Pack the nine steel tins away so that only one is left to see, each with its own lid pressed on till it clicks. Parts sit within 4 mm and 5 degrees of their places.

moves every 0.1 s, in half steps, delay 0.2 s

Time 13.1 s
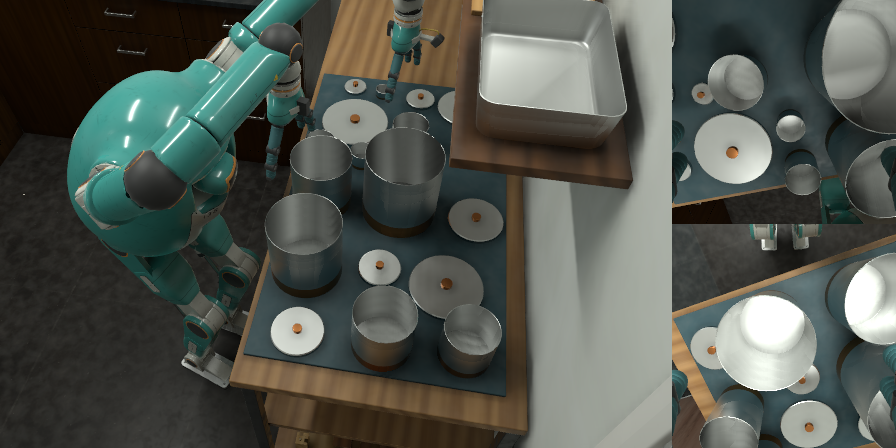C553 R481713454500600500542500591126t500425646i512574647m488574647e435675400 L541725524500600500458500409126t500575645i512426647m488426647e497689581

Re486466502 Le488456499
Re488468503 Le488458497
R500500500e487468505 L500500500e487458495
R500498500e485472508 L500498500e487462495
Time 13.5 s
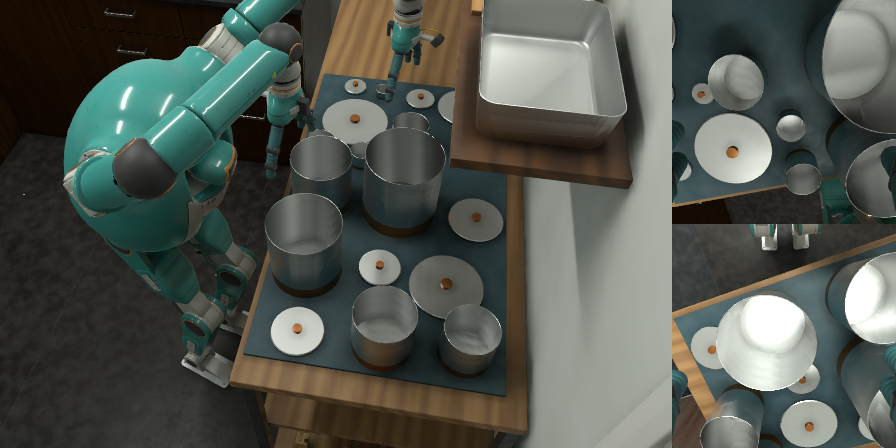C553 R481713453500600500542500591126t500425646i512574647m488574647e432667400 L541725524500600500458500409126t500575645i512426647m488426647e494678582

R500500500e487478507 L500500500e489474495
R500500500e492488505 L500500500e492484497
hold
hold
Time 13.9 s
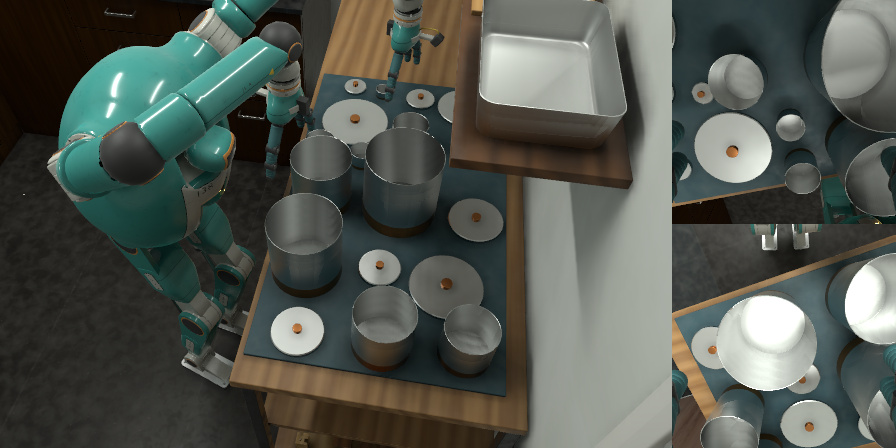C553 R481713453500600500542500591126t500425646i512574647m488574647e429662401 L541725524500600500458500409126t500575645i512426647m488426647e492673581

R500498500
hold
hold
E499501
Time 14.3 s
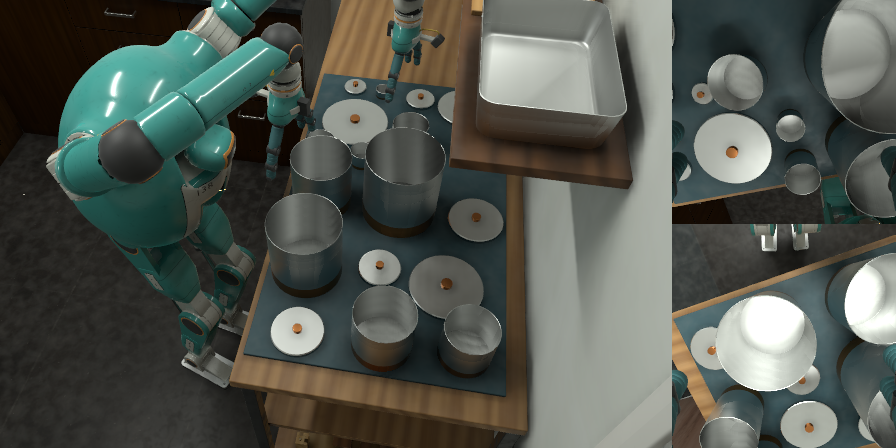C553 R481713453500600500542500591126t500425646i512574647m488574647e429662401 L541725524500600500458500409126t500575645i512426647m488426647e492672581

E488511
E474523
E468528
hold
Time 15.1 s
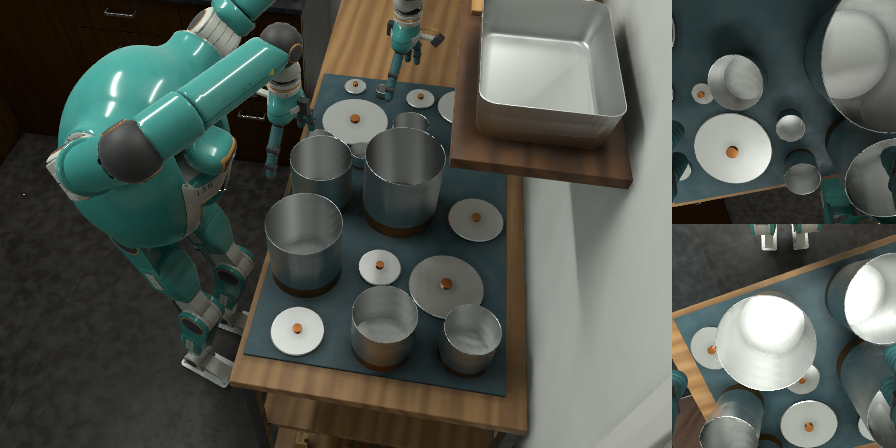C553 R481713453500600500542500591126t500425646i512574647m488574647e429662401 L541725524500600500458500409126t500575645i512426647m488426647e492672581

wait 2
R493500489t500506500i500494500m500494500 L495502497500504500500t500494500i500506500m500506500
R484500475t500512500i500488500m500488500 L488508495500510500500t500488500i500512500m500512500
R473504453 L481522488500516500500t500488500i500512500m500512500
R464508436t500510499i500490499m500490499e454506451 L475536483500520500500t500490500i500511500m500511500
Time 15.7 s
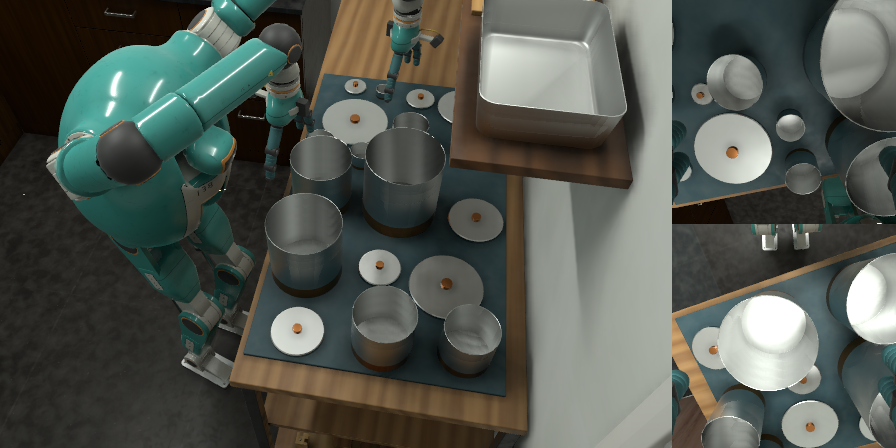C553 R480713451500600500542500591120t500431646i512568647m488568647e427663399 L540726523500600500455500411121t500570646i512432647m488432647e492672581

R457516424t500507500i500489500m500489500 L473548480500524500500t500493500i500504500m500504500
R454520418t500506500i500489500m500489500 L473550480500526500500i500504500m500504500
R454528416t500505500i500495500m500495500 L475550483500522500500t500499501i500505500m500505500
R454532418t500506500i500496500m500496500 L478542485500518500500t500503500i500502500m500502500
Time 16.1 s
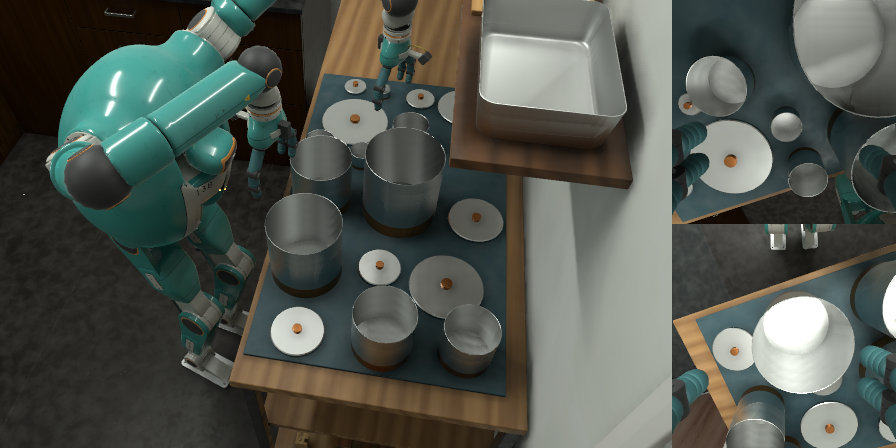C553 R471716436500600501542499591096t500441646i512554647m488554647e416666387 L534735519500600500440500420101t500559646i512441647m488441647e493674582

R455538420t500505500i500500499m500500499e429528451 L483530490500514500500t500501500i500501500m500501500
R455542422498500500500t500503501i500493500m500493500 L490518494498508500500t500487501i500510501m500510501
R458546426t500499500i500498500m500498500 L496508499498504500500t500497499i500499500m500499500
R461546429t500501500i500498501m500498501 Lt500494500i500504500m500504500
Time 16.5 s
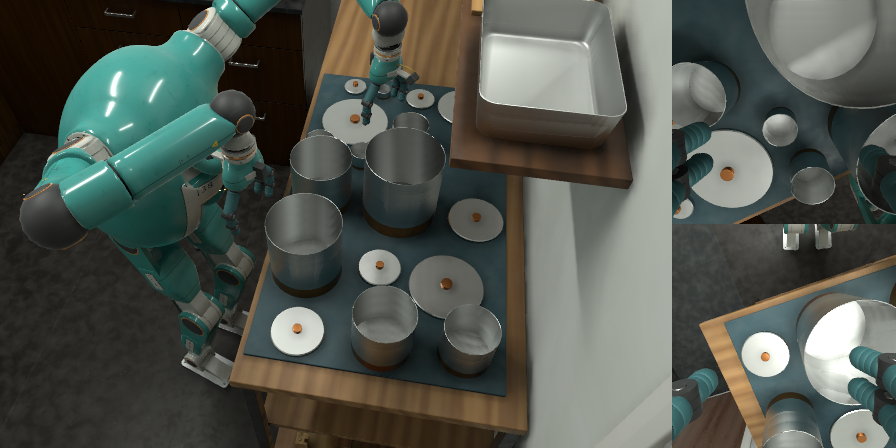C553 R461724419500600500542500591087t500447646i512551646m488551646e401673375 L531742517500600500432500426096t500558646i512445647m488445647e494676582

R465544440t500513499i500491500m500491500 Lt500505498i500495499m500495499
R472538451t500503499i500501500m500501500 Lt500504499
R482528465t500505500i500497500m500497500
R489520478t500495500i500505500m500505500
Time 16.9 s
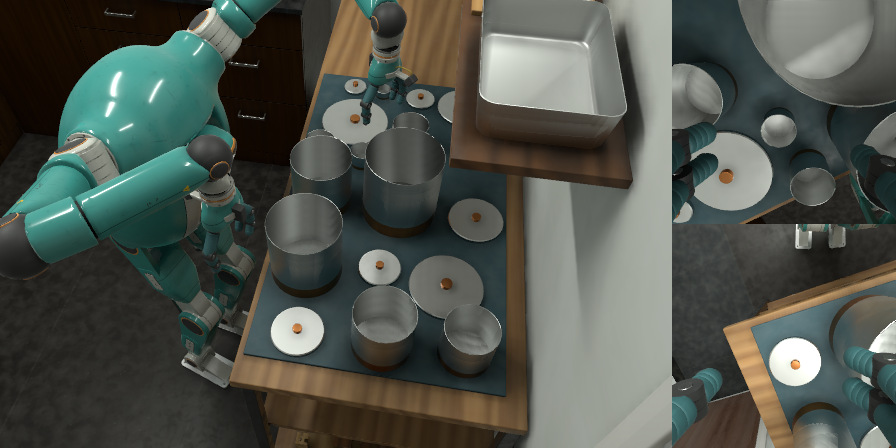C553 R453734406500600500542500591073t500454646i512544647m488544647e389680369 L531742517500600500432500427094t500556646i512445647m488445647e494676582

R495510489t500497500
hold
hold
hold
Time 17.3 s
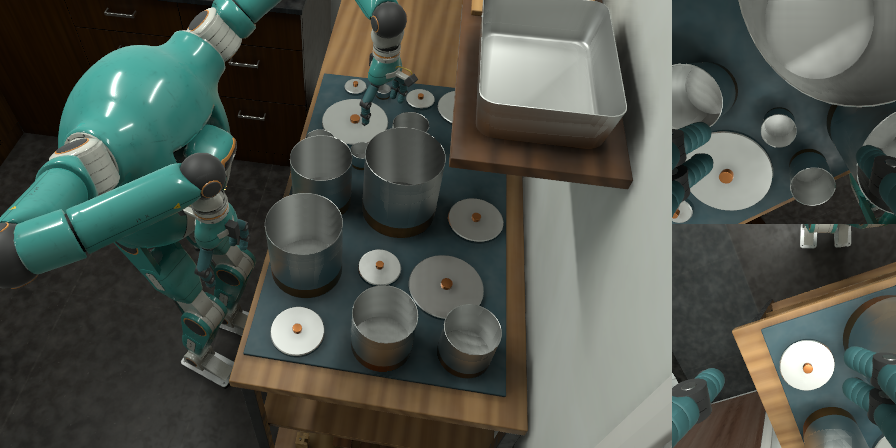C553 R452736403500600500542500591082t500450646i512549647m488549647e386682368 L531742517500600500432500427097t500558645i512444646m488444646e494676582

B500501500
B498504501
B497509501
R499498504 L500500502 B495514502
B493518503
B492522504
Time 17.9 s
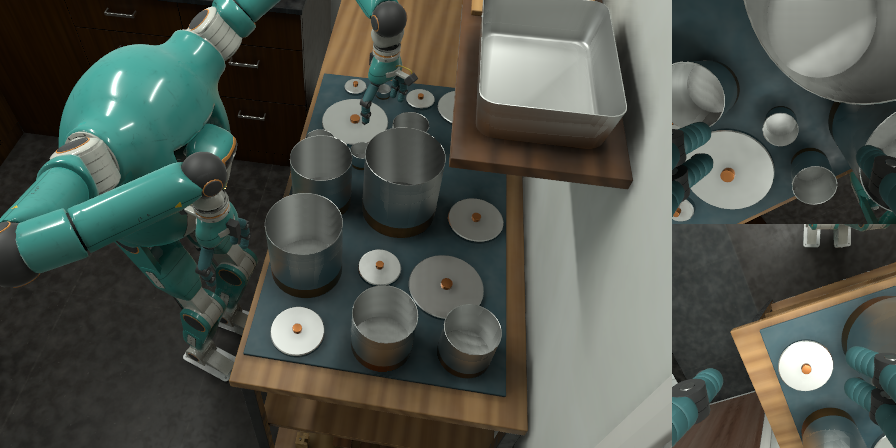C553 R452736405500600500542500591082t500450646i512549647m488549647e387682372 L531742520500600500432500427097t500558645i512444646m488444646e494676586

B491525504
B489529504
B488532505
B487534506
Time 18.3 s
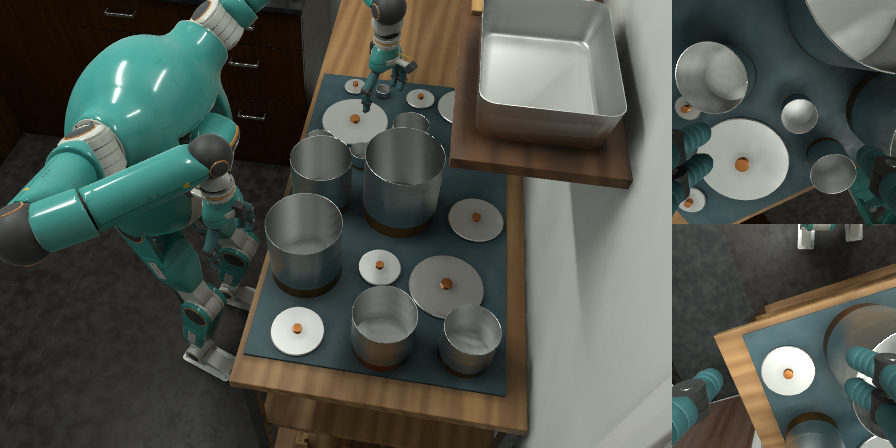C553 R454736416500600500541500591082t500450646i512549647m488549647e389682383 L532742531500600500433500426097t500558645i512444646m488444646e494676598

B486536506
B486537506
B486538506
B486538506
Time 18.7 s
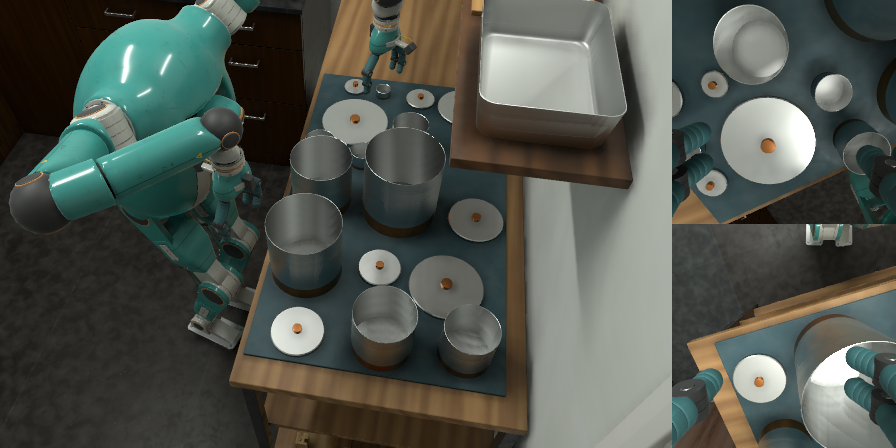C553 R456736433500600500539500592082t500450646i512549647m488549647e392682399 L532742550500600500434500425097t500558645i512444646m488444646e493676616

B486538506
B486537506
B486535506
B487532505
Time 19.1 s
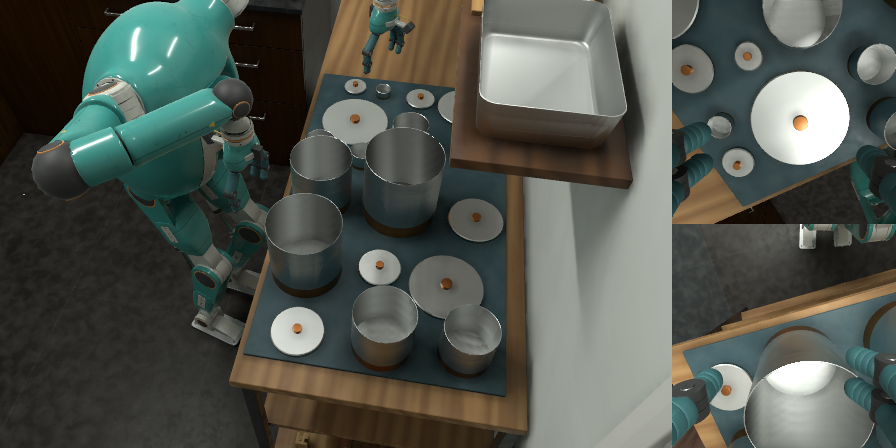C553 R459736452500600500538500593082t500450646i512549647m488549647e396682416 L532742570500600500436500424097t500558645i512444646m488444646e492676635

B489530504
B490527504
B491523504
B493519503
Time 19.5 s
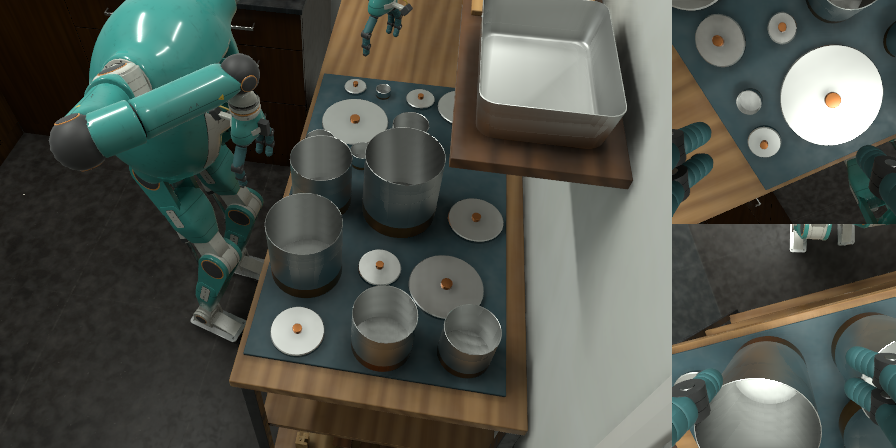C553 R460736467500600500536500593082t500450646i512549647m488549647e398682430 L532742586500600500437500423097t500558645i512444646m488444646e491676651

B495515502
B496511502
B497506501
hold
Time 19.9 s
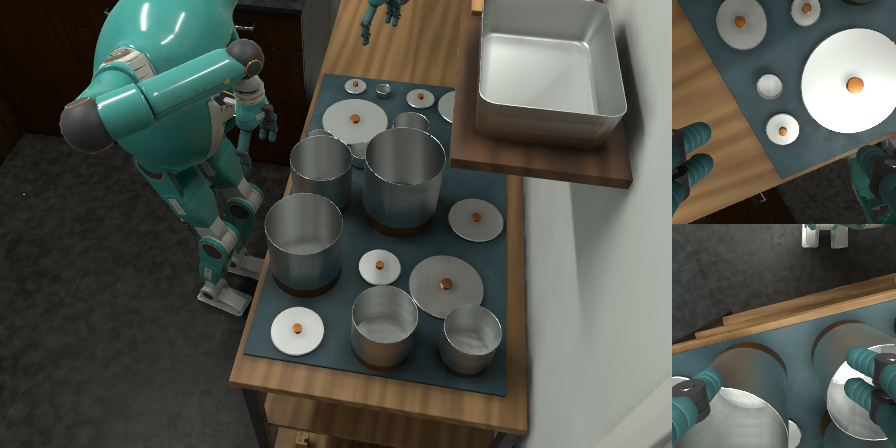C553 R461736476500600500535500594082t500450646i512549647m488549647e399682437 L532742596500600500437500422097t500558645i512444646m488444646e490676659

hold
hold
hold
hold
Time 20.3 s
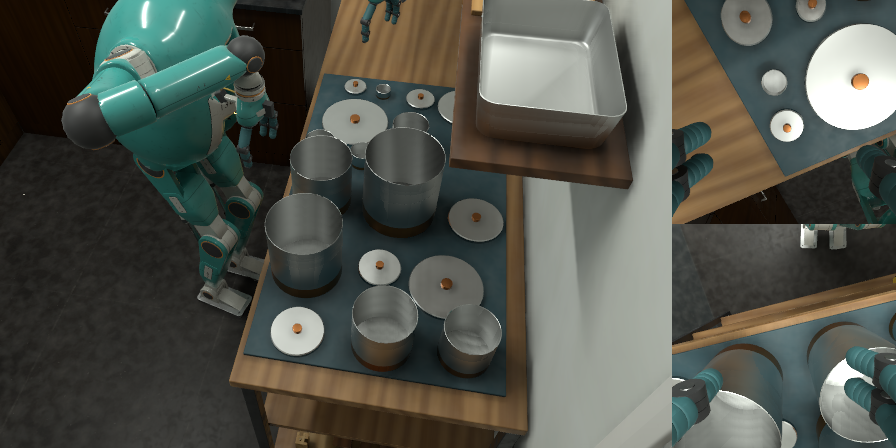C553 R461736477500600500535500594082t500450646i512549647m488549647e399682438 L532742597500600500437500422097t500558645i512444646m488444646e490676659

hold
hold
hold
L503502495500502500500t500490500i500507500m500507500
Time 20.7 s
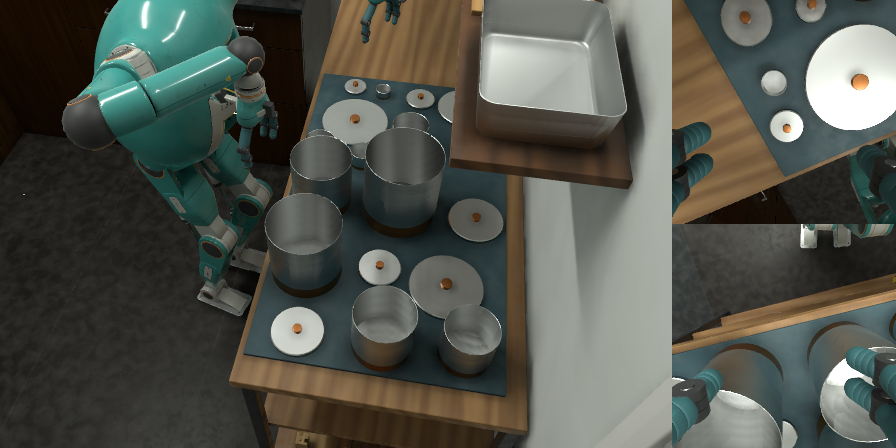C553 R461736477500600500535500594082t500450646i512549647m488549647e399682438 L532742597500600500437500422097t500558645i512444646m488444646e490676659

L509504491500506500500t500485500i500512500m500512500
L514512484500510500500i500512500m500512500
L517524479500514500500t500493500i500512500m500512500
L522534474500516500500i500512500m500512500
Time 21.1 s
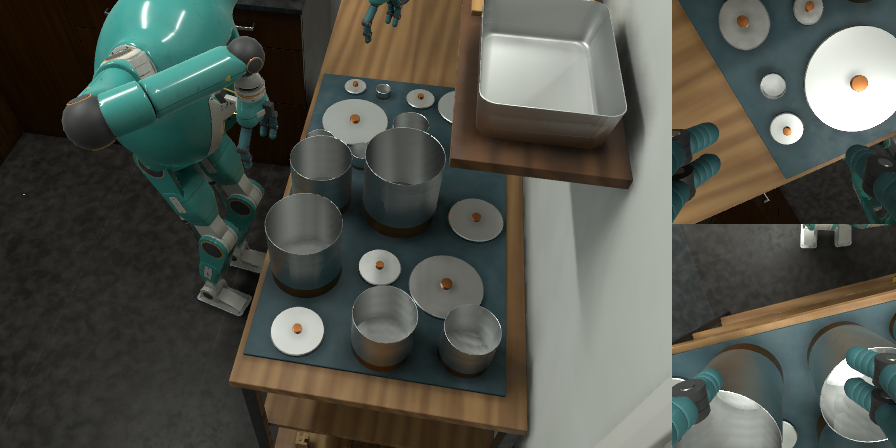C553 R461736477500600500535500594082t500450646i512549647m488549647e399682438 L533744595500600500434500425076t500546645i512453646m488453646e492677657

L524540470500518500500t500498500i500512500m500512500
L525542468500520500500t500495500i500512500m500512500
L527542467500522500500t500491500i500512500m500512500
L527544467500520500500t500488500i500512500m500512500
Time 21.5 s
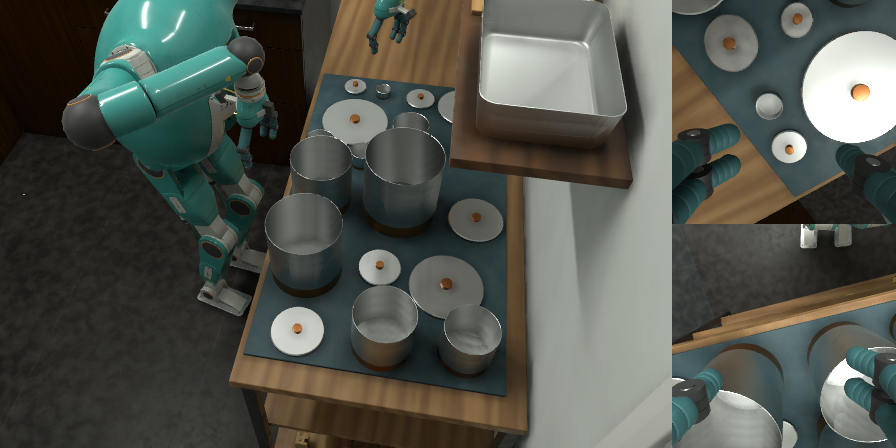C553 R461736477500600500535500594082t500450646i512549647m488549647e399682438 L538751589500600500426500433062t500543645i512464647m488464647e496679652

L525546468500520498500t500488500i500505500m500505500
L525548468500520498500t500488500i500505500m500505500
L526546470500520500500t500497499e522522460
L524548470500518500500t500489497i500512497m500512497e520522460
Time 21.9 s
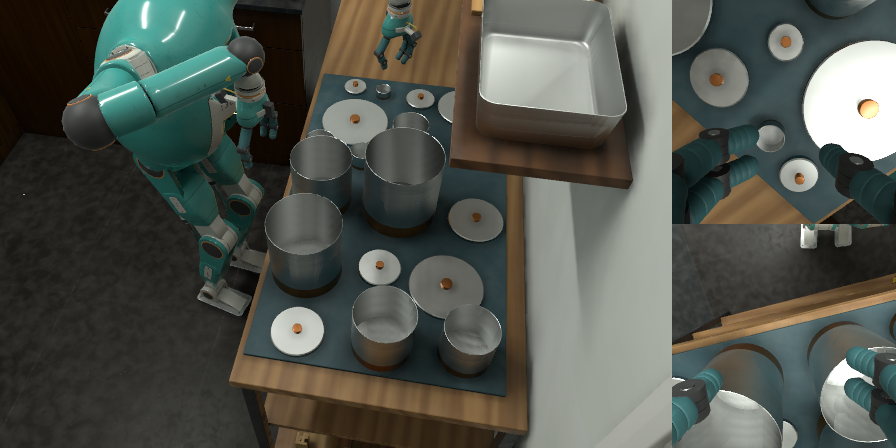C553 R461736477500600500535500594082t500450646i512549647m488549647e399682438 L544761582500600500416500446037t500529646i512476647m488476647e503685642

L524550470500518498500t500498500i500501500m500501500e520528462
L524552470500518498500t500489497i500507498m500507498e520534462
L524550470498518500500t500501501i500496501m500496501e518536463
L522550472500518500500t500501501e516536463
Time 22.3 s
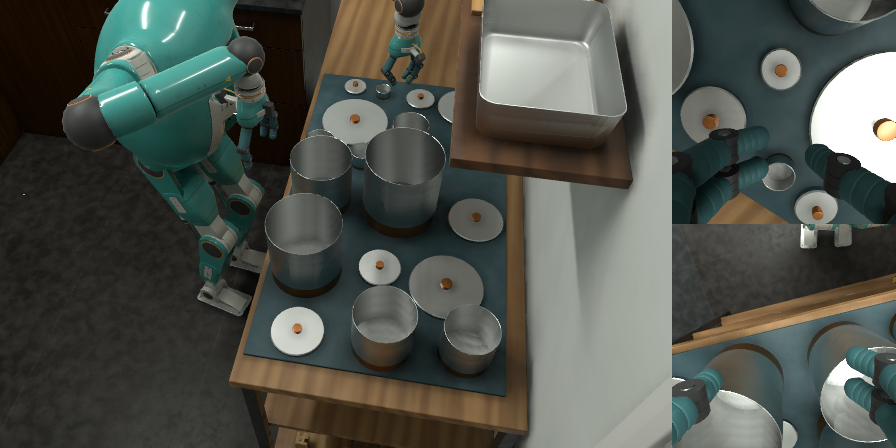C553 R461736477500600500535500594082t500450646i512549647m488549647e399682438 L549772575500600500409500459024t500522644i512481646m488481646e507691633

L520548474500516500500e513534466
L517540479500514498500
L516530483500510498500
L510524488500508500500
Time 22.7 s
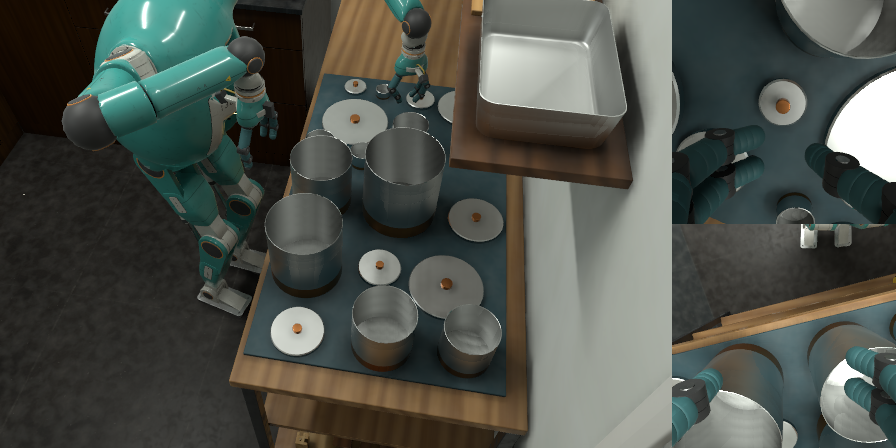C553 R461736477500600500535500594082t500450646i512549647m488549647e398682438 L553782569500600500405500470027t500523645i512479646m488479646e510698625

L505516493
L501508496
hold
L500500500
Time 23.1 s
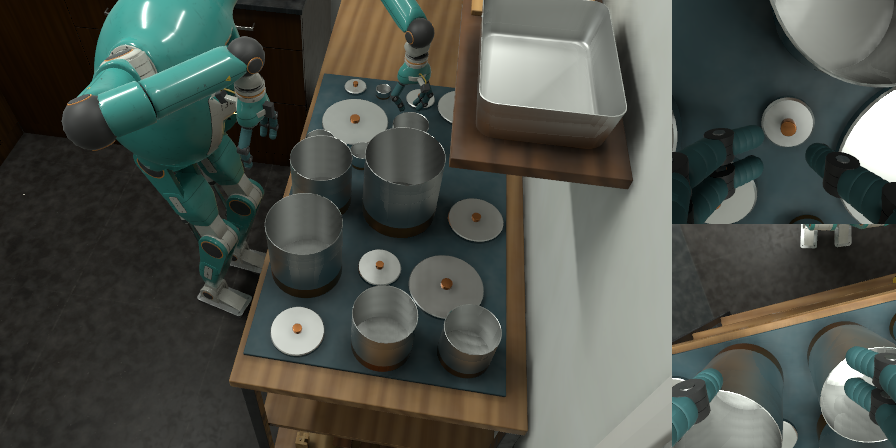C553 R461736477500600500535500594082t500450646i512549647m488549647e399682438 L555786567500600500404500473028t500523645i512479646m488479646e511701623

hold
Lt500497500i500503500m500503500
L499508496t500496500i500504500m500504500
L497518494t500498500i500501500m500501500
L495524495500502500500t500494498i500504499m500504499
L497524496t500498500i500501500m500501500
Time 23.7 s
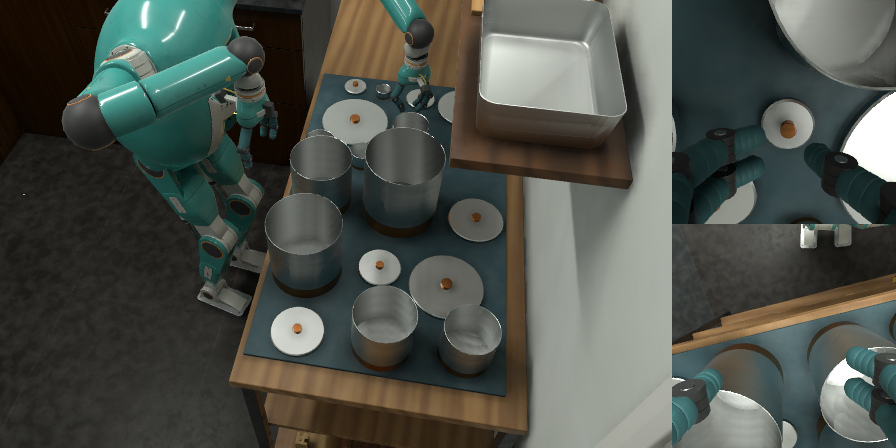C553 R461736477500600500535500594082t500450646i512549647m488549647e398682438 L555787567500600500404500473022t500520645i512481646m488481646e512702622

L500522498t500494498i500505499m500505499
L500518500t500489496i500509497m500509497
L500510500t500499500i500501500m500501500
Lt500504502i500497501m500497501
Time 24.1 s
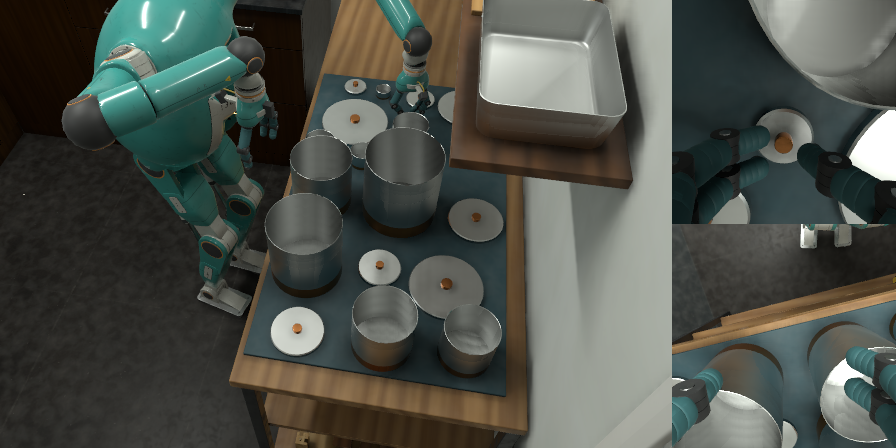C553 R461736477500600500535500594082t500450646i512549647m488549647e399682438 L554792566500600500403500474015t500516644i512484646m488484646e512705621

hold
hold
Lt500502501
L500502498
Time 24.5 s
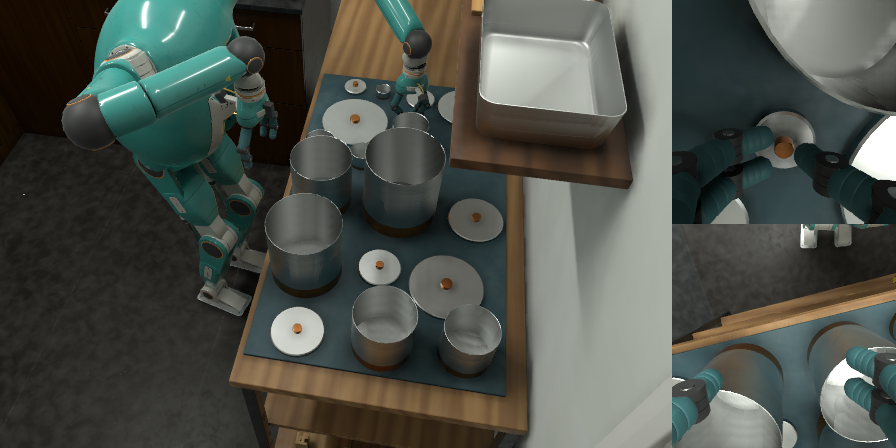C553 R461736477500600500535500594082t500450646i512549647m488549647e398682438 L554793566500600500403500474017t500518645i512483646m488483646e512705621

L498504498
hold
L500504500
L500506500
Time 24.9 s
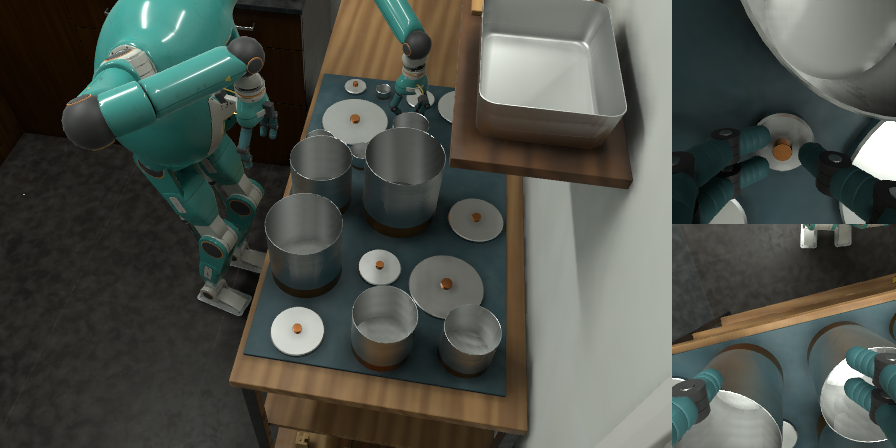C553 R461736477500600500535500594082t500450646i512549647m488549647e399682438 L554793566500600500403500474019t500519646i512483646m488483646e512705621

L500506500
L500504500
L500504500
L500506500
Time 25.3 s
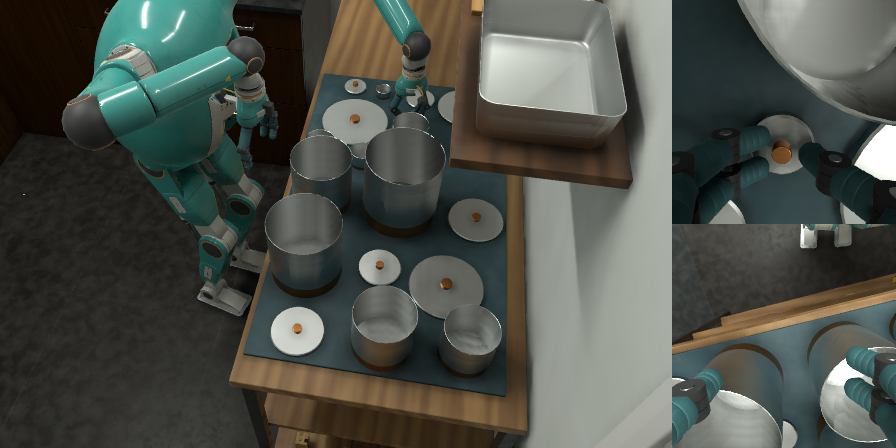C553 R461736477500600500535500594082t500450646i512549647m488549647e399682438 L554794566500600500403500474019t500519646i512483646m488483646e512706621

L500506502
L500500500
hold
hold
hold
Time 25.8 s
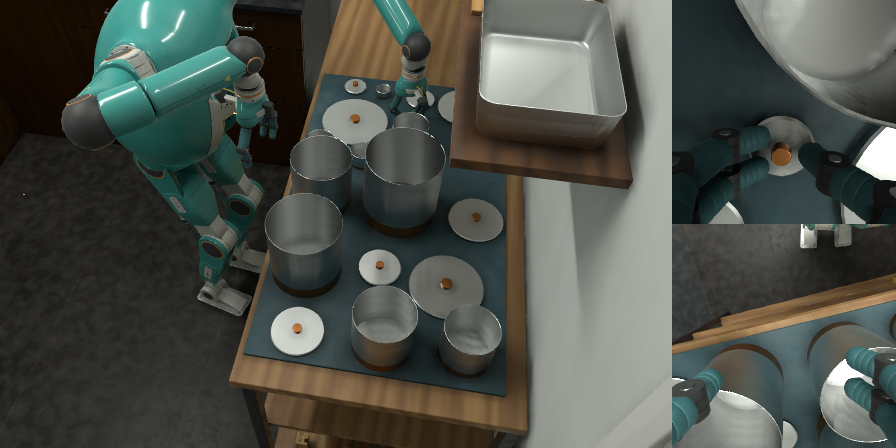C553 R461736477500600500535500594082t500450646i512549647m488549647e398682438 L554795566500600500403500474019t500518645i512483646m488483646e512706621

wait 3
L500498502500498498500t500496500i500503501m500503501
Lt500495500i500504501m500504501
Lt500495500
Lt500495500i500506500m500506500
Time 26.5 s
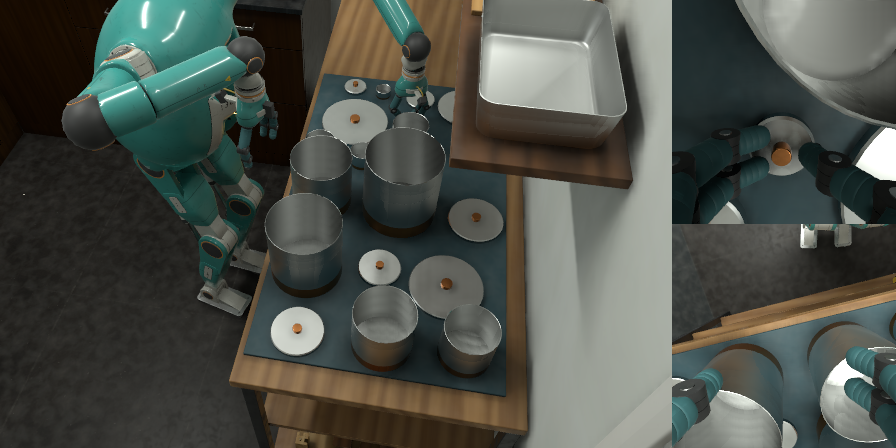C553 R461736477500600500535500594082t500450646i512549647m488549647e399682438 L554794566500600500404500473017t500517646i512483647m488483647e512706621

Lt500495500i500506500m500506500
Lt500495500i500506500m500506500
Lt500499500i500506500m500501500
Lt500498499i500502499m500503499
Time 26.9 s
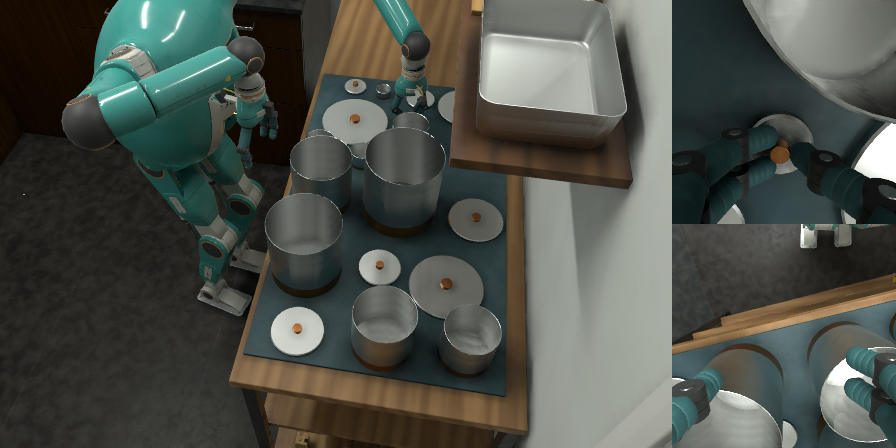C553 R461736477500600500535500594082t500450646i512549647m488549647e398682438 L554794566501600500404501473006t500512646i512490647m488489647e512706621

Lt500495497i500503498m500505497
Lt500491496i500505497m500508497
Lt500492497i500504498m500507497
Lm500506498
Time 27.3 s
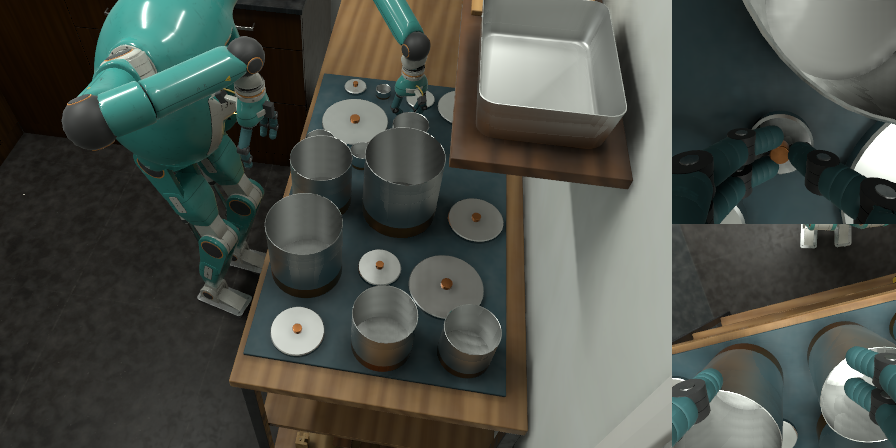C553 R461736477500600500535500594082t500450646i512549647m488549647e399682438 L554794566501600500404501473003t500511645i512492647m488490647e512706621

Lt500494498
hold
hold
L500486500
L499470506500502500500
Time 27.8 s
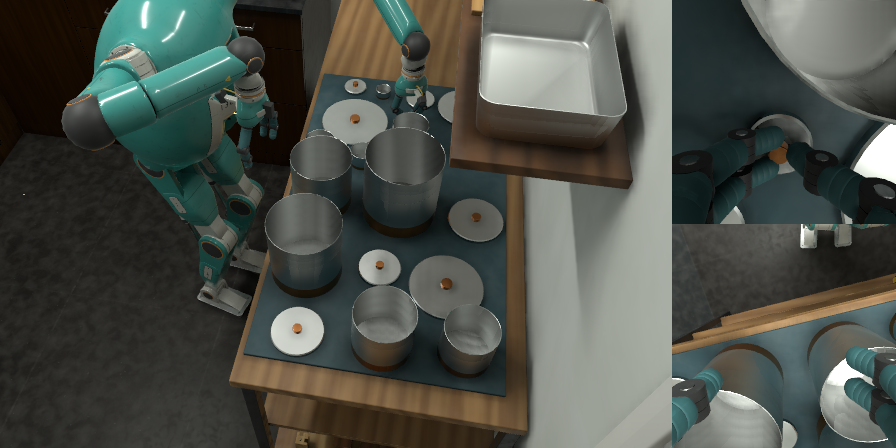C553 R461736477500600500535500594082t500450646i512549647m488549647e398682438 L554794566501600500404501473003t500510646i512492646m488490647e512706621

L492464528500506500500
L482470552500510500500t500493497m500507497
L476474575500514500500
L471476588500516502500m500508497
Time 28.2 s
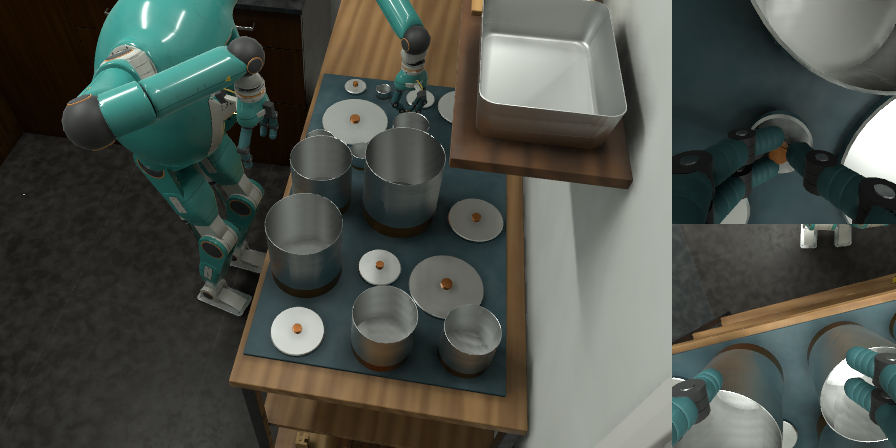C553 R461736477500600500535500594082t500450646i512549647m488549647e398682438 L553789570501600500403501476003t500510646i512492646m488489647e511701628

L470478592500516502500i500504498e471472588
L470484592500518502500e467476584
L473492583500516500500t500492497i500505498e468486576
L475498571500514500500m500508497e470492564
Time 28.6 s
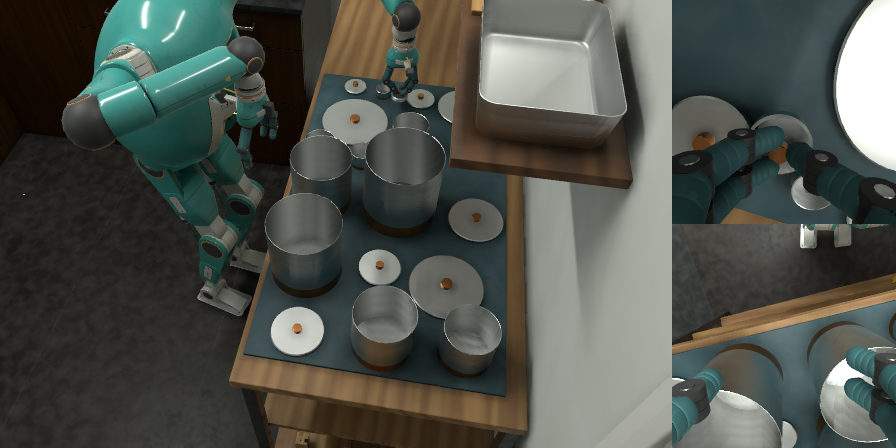C553 R461736477500600500535500594082t500450646i512549647m488549647e398682438 L548784586501600500401501486002t500510645i512492646m488490647e507697643

L482504552500510502500
L489502532500506502500t500492496
L494504515m500509496
hold
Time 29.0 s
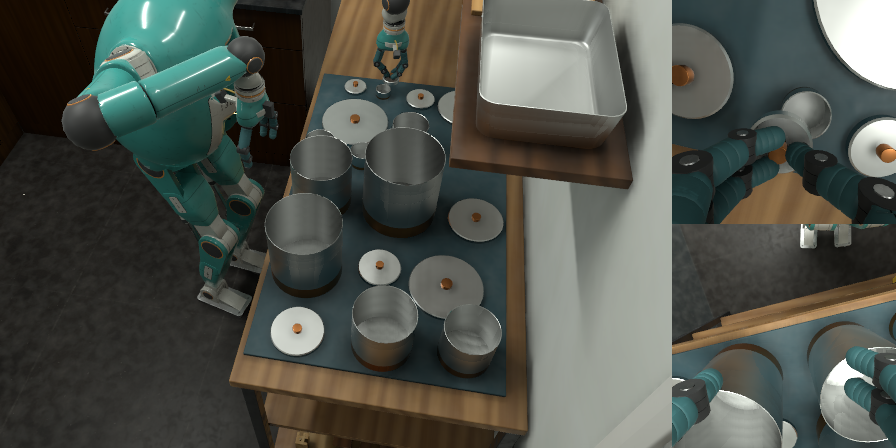C553 R461736477500600500535500594082t500450646i512549647m488549647e398682438 L542784602501600499400501497002t500510645i512493646m488490647e500695658

hold
hold
L494504489494500503500
L486508476490500504500
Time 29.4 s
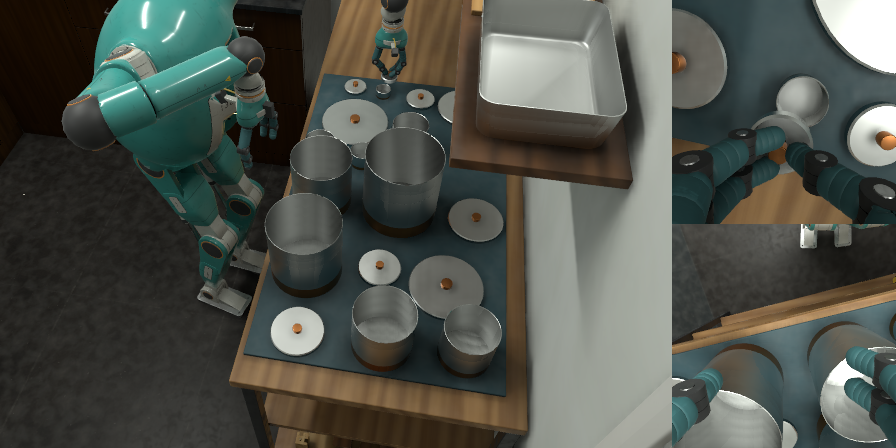C553 R461736477500600500535500594082t500450646i512549647m488549647e399682438 L542784604500600500400500498002t500510645i512493646m488490647e500695658

L483510472490500504500
L486510476494500503500
L492510485
L497510494
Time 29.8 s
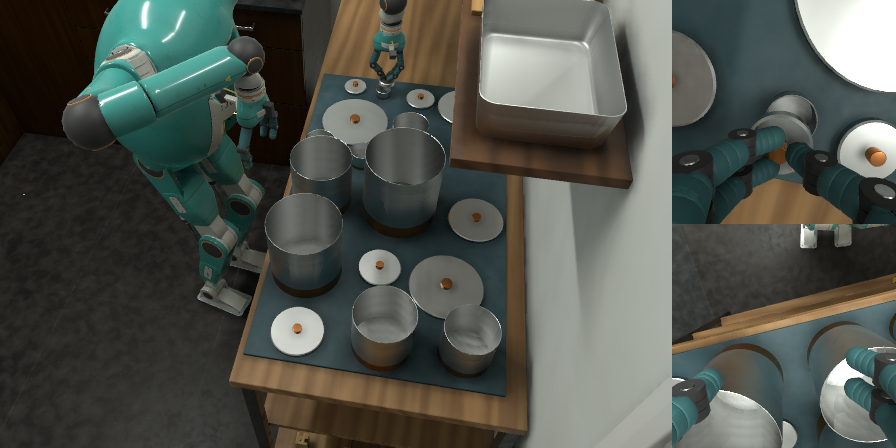C553 R461736477500600500535500594082t500450646i512549647m488549647e399682438 L539786599498600494400498498002t500510645i512493646m488490647e501696658

L500508500
L500508500
L498504498
L497502496
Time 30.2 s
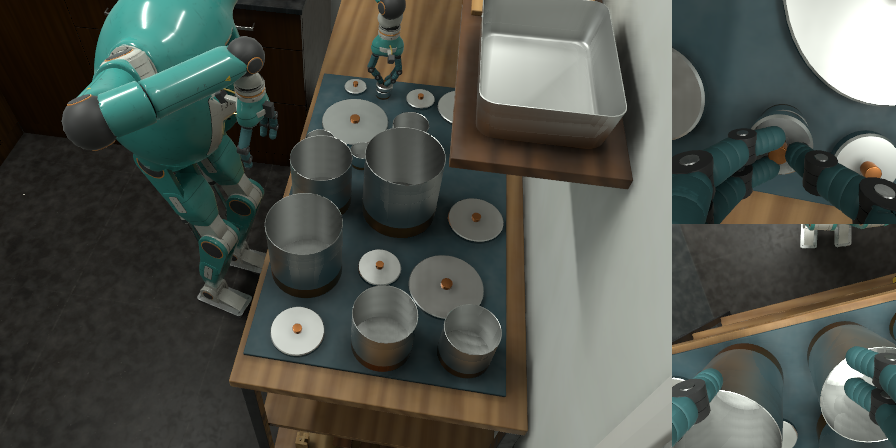C553 R461736477500600500535500594082t500450646i512549647m488549647e399682438 L539787598497600494400497498002t500510645i512493646m488490647e501697657

L497500494502500498500
L497502494504500497500
L497504494508500497500
L497506496511500494500
